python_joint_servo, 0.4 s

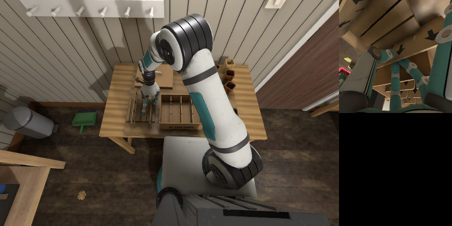R joints -35 46 99 11 47 116, 446 316 107, -24 0 -97, 2 -100 0, 14, tips 0 -15 147, 111 -36 131, 9 12 146, -9 12 147, -113 -36 129. Torso joints 759. Base. Camera 3 192 902, 42 1 -91, 4 -100 0
arm.servo_j([-0.616, 0.807, 1.727, 0.189, 0.815, 2.026])
arm.gripper.move(0.014)
arm.move_thumb(0.000, -0.015, 0.147)
arm.move_index(0.111, -0.036, 0.131)
arm.move_middle(0.009, 0.012, 0.146)
arm.move_ring(-0.009, 0.012, 0.147)
arm.move_little(-0.113, -0.036, 0.129)
torso.move(0.759)
base.move(0.000, 0.000, 0.000)

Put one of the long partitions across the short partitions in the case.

arm.servo_j([-0.616, 0.806, 1.728, 0.189, 0.814, 2.026])
arm.gripper.move(0.004)
arm.move_thumb(0.000, -0.010, 0.147)
arm.move_index(0.113, -0.037, 0.129)
arm.move_middle(0.006, 0.008, 0.146)
arm.move_ring(-0.006, 0.008, 0.147)
